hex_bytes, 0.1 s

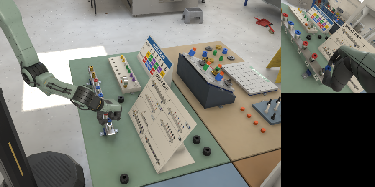R -120 857 885, 1 100 2, 76 -2 64, 7, tips 22 37 128, 24 73 130, 8 54 76, -14 51 67. Base. Camera 977, 2 61 79, 100 -3 0

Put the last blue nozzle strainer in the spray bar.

7F7801859800800800FFF800800800800800800800800800800800800800800800
